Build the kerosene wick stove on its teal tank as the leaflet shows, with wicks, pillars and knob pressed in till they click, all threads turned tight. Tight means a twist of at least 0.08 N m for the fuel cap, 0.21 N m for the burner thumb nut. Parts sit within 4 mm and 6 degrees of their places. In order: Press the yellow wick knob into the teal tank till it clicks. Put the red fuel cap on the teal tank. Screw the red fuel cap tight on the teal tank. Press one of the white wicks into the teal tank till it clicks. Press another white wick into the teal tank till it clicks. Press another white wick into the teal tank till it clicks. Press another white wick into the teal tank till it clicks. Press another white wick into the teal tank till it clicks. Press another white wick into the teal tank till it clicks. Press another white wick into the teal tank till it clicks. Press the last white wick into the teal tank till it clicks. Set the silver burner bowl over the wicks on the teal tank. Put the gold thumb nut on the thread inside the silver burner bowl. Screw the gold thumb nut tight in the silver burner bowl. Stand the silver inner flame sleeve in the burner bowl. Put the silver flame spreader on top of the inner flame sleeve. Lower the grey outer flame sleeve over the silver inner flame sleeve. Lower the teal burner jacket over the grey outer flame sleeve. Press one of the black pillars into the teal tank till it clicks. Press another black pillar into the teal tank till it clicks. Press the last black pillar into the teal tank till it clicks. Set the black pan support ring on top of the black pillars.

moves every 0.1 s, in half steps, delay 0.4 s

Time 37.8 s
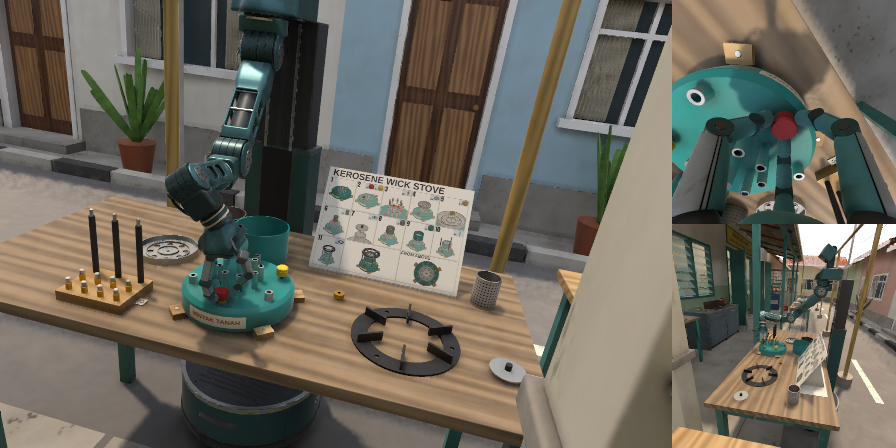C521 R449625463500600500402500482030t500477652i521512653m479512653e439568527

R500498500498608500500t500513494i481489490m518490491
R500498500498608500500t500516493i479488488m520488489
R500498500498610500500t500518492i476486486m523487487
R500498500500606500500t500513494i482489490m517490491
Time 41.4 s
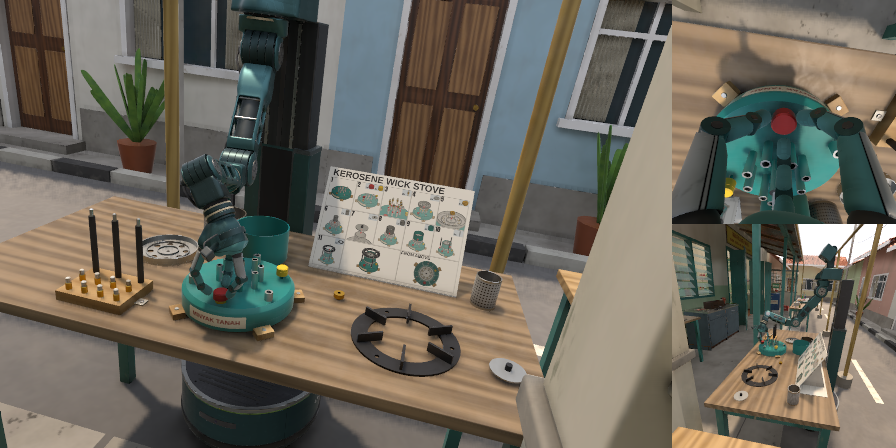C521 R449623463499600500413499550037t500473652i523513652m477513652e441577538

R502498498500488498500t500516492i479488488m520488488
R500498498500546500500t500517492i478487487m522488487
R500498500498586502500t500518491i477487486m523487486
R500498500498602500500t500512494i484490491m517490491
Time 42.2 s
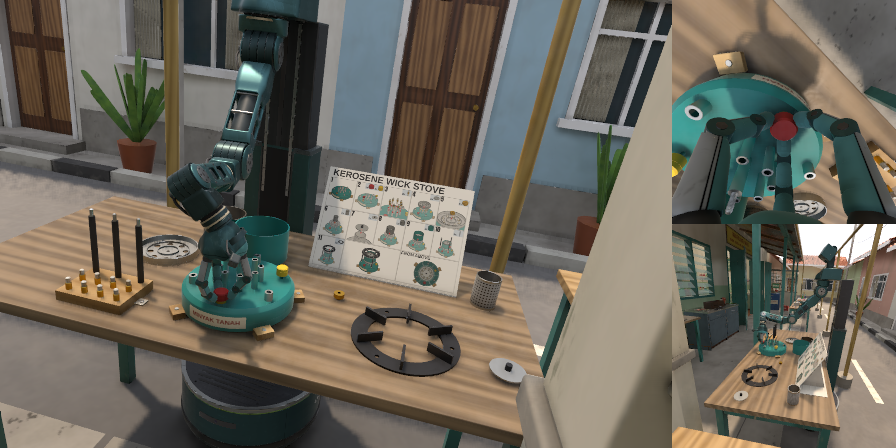C521 R449626463499600500401499516026t500479651i519511651m482511651e439571530

R500496500498594500500t500503499i496498498m504498498
R502496500498576500500t500499500i501500500m499500500
R502498498498546500500t500499500i501501500m499501500
Rt500498500i501501500m499501500
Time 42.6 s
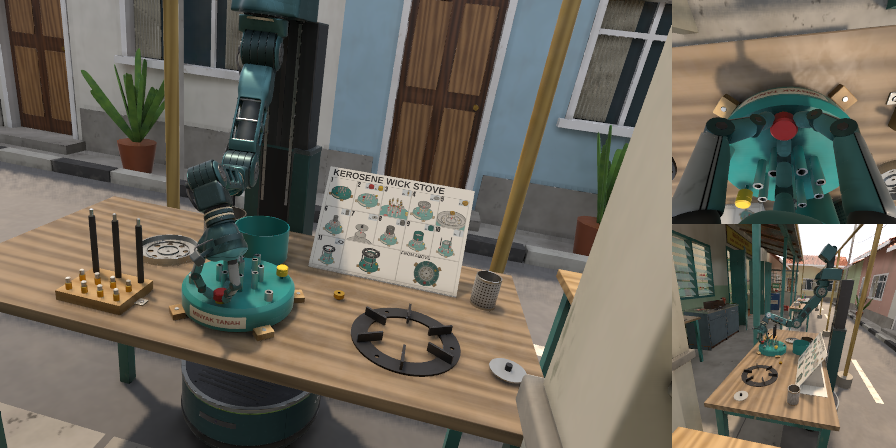C521 R449626463499600501433499574026t500478651i519511651m482511652e442579540

Rt500497500i501501500m499501500
Rt500497499i502501499m498501499
Ri502501499m498501499
Rt500499500i502501500m498501500
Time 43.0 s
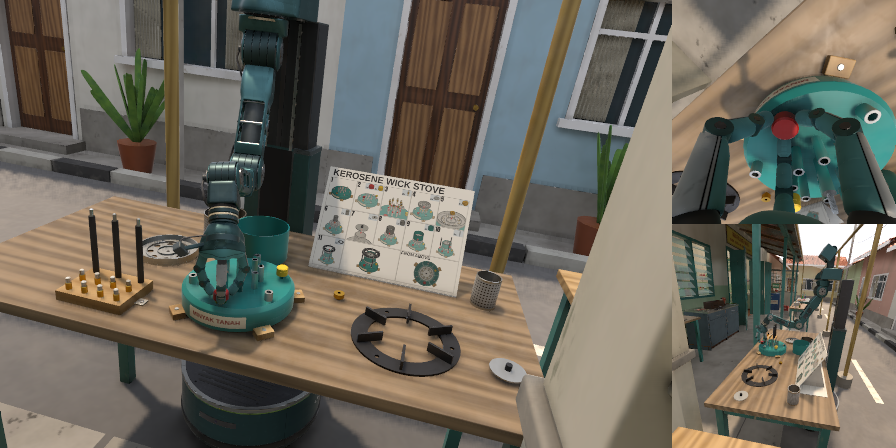C521 R449625462500600500481500598031t500477652i521512652m479512652e446582544

R498502504t500498501i502501501m497502501
Rt500498501i502501501
Rt500498501
hold
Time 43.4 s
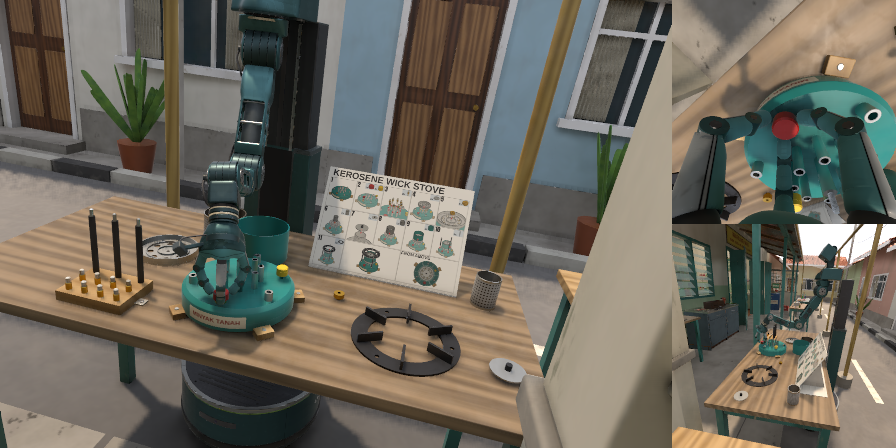C521 R449625462500600500481500598036t500474651i523513651m477513652e446582544

R500502500
Rt500499500
R500496500500482500500
R500486500500452500500
R498484500502424500500
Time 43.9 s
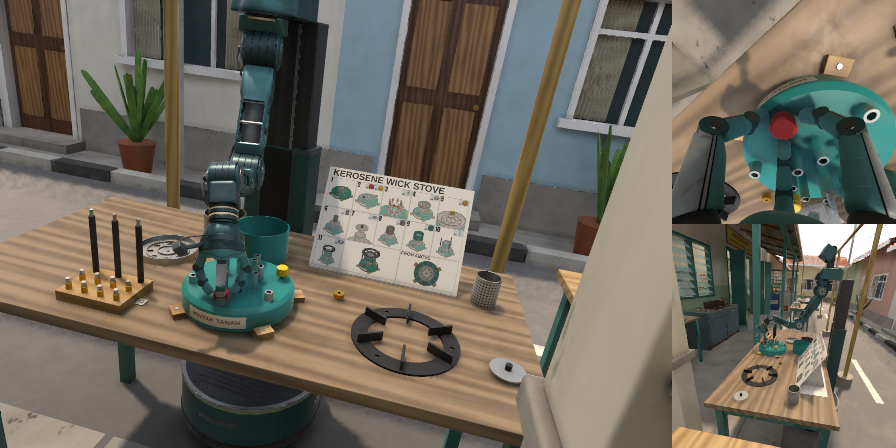C521 R449625463500600500481500598041t500471652i525514652m475514652e446582545

R498490502502404502500m498501500
R498498504500394500500
R500504502500390498500m499501500
R500510500500390498500t500505500i496498500m504498500
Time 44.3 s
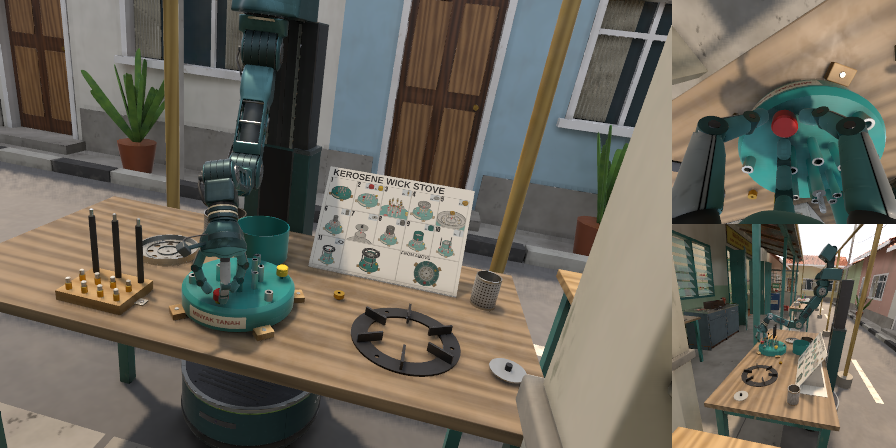C521 R449624463500600500461500592040t500470652i525514652m477514652e445581544

R496516500500390500500
R496512502500398500500t500505500i496498500m502499501
R498504500500412500500t500505500i496498500m503498500
R502500500500456500500t500502499i497498499m502499499
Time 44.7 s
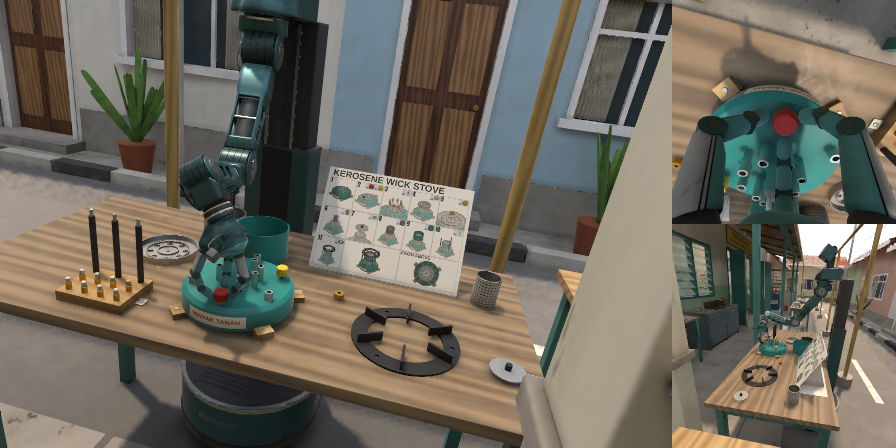C521 R450623463499600500409499542039t500470652i525514652m478513651e441577537

R502500500500518500500t500510496i487493494m511493494
R500500500500570500500t500516492i479488488m520488488
R500498500500596500500t500516492i478487487m521488488
R500498500500606500500t500517492i478487487m521488488
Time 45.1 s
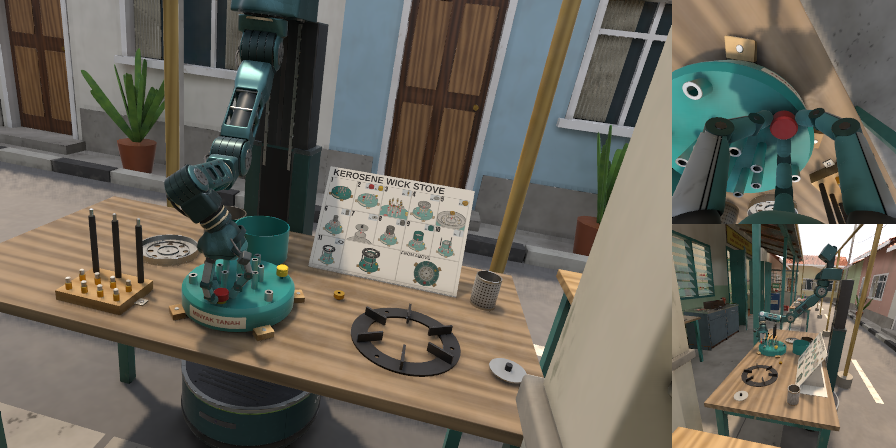C521 R449626463499600499403499477030t500476653i521512653m480511652e439568526

R500498500500608500500t500518491i476486485m523487486
R500498502498610500500i477487486
R500498502496610500500i478487487m522487487
R500498502498602500500t500509497i489494495m511494495
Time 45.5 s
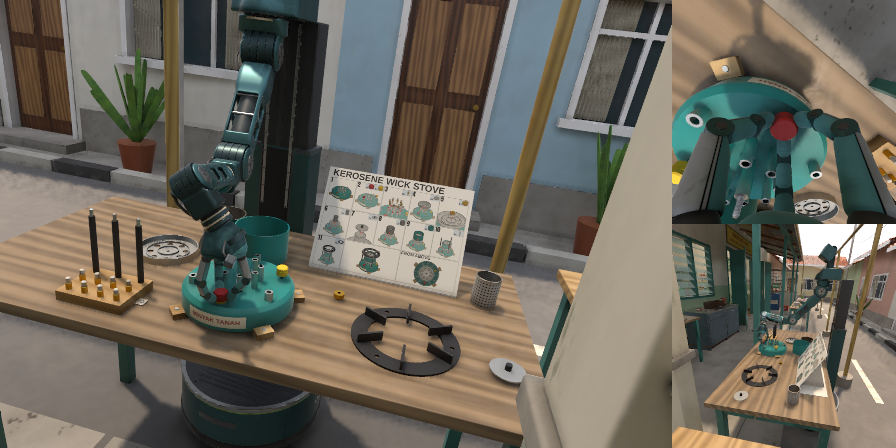C521 R449626463499600500403499525026t500478651i519511651m482510651e439573531

R500498500498588500500t500499500i499500500m500500501
R500494500498544502500i501501500m499501500
R500486502498484502500t500499499m499501499
R500484502500432502500t500499499i501501499m499501499
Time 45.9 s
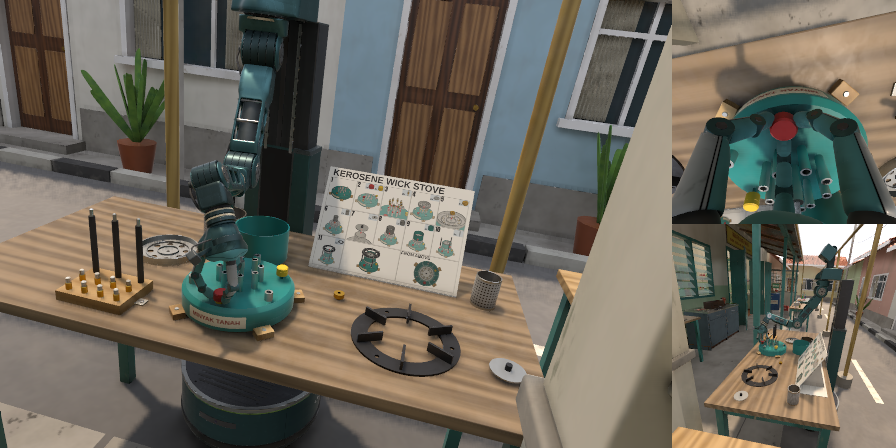C521 R449626463500600501447499585026t500478651i518511651m482510651e443580542

R500488500500404500500t500498499i502501499m498501499
R498496500500394500500t500497500i503502500m496502500
R500504500500392500500t500497501i502501501m498501501
R500510498500390500500t500502501i498499501m502499501
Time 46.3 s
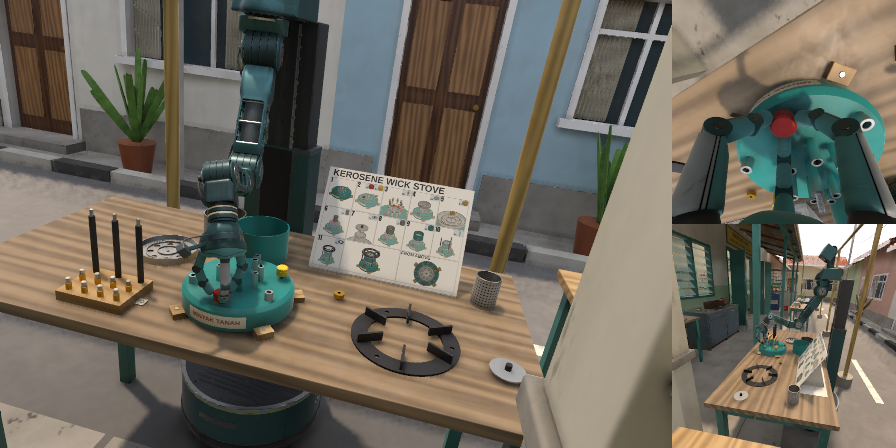C521 R449624463500600500461499592031t500475652i521512652m480511652e445581544

R498516500502390500500t500502501
R498512500502398498500t500503501i496498500m499500501
R500504500500412498500t500504500i497498500m498501500
R502500500500458498500t500501500i498499500m501499500
